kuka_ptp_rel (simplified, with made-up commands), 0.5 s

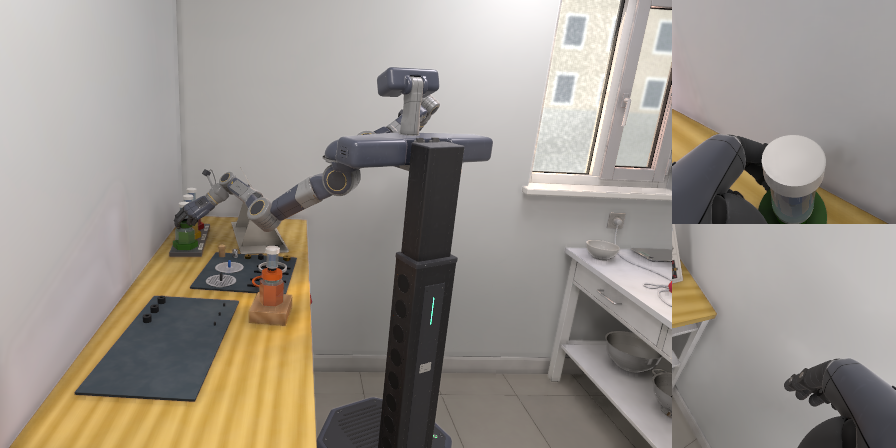R joints -36 103 47 110 -80 -116 -67, 416 -264 402, 0 0 -100, 100 0 0, 96, tips 15 -12 123, 21 106 124, 4 106 125, -13 107 122, -28 104 102. L joints 43 61 -51 48 -4 -79 122, 626 582 122, 51 24 -82, 43 -90 0, 52, tips 15 -13 124, 24 -80 125, 6 -80 125, -10 -43 56, -22 -41 51. Torso joints 637. Base. Camera -1291 1005 739, 83 -47 -30, -48 -88 6

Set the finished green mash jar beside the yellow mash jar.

R: PTP_REL {A1 0.00, A2 -0.06, A3 0.11, A4 -0.15, A5 0.11, A6 0.11, A7 0.16}
L: PTP_REL {A1 9.69, A2 -3.68, A3 -1.32, A4 9.05, A5 8.01, A6 11.87, A7 -18.84}
L: GRIP(37.4)
